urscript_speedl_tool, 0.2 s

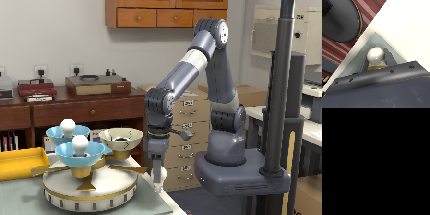R 3 494 1116, 0 100 1, -14 1 -99, 45. Base. Camera 606, 1 25 97, 100 -2 0

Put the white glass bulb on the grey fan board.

speedl(in_tool([0.004, -0.001, 0.144, -0.04, -0.03, 0.28]), a=5)
rq_move(164)
set_base([0.000, 0.000, 0.00])
